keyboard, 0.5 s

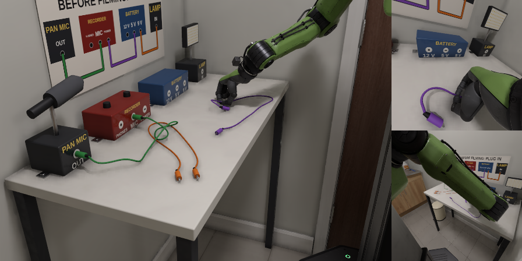R 82 423 1143, -27 95 -16, -45 2 89, 0, tips 18 38 106, 19 52 108, 7 45 63, -10 43 55. Base. Camera 419, -1 41 91, 100 2 0

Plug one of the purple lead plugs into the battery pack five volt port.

> d2 f1 s3 q1
